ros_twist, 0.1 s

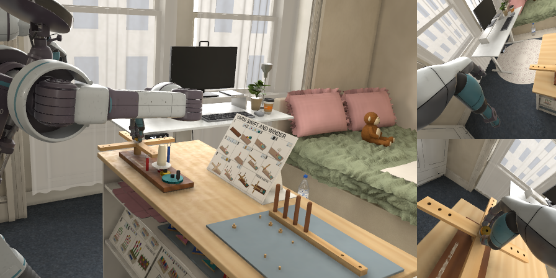R 705 279 112, 0 0 -100, 21 98 0, 23, tips 21 35 153, 33 79 154, 9 78 154. L 453 575 383, 0 0 -100, -82 -57 0, 119, tips 21 14 152, 30 -130 154, 6 -130 154. Base. Camera -526 -1398 755, 68 67 -29, 71 -70 7

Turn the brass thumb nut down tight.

right_twist: {linear: {x: 0.004, y: -0.002, z: 0.002}, angular: {x: 0.00, y: 0.00, z: -1.12}}
right_gripper: {position: 0.008}
right_thumb: {thumb_x: 0.000, thumb_y: 0.000, thumb_z: 0.000}
right_index: {index_x: 0.000, index_y: 0.000, index_z: 0.000}
right_middle: {middle_x: 0.000, middle_y: 0.000, middle_z: 0.000}
left_twist: {linear: {x: 0.000, y: 0.000, z: 0.000}, angular: {x: 0.00, y: 0.00, z: 0.00}}
left_gripper: {position: 0.119}
left_thumb: {thumb_x: 0.000, thumb_y: 0.000, thumb_z: 0.000}
left_index: {index_x: 0.000, index_y: 0.000, index_z: 0.000}
left_middle: {middle_x: 0.000, middle_y: 0.000, middle_z: 0.000}
cmd_vel: {linear: {x: 0.000, y: 0.000}, angular: {z: 0.00}}
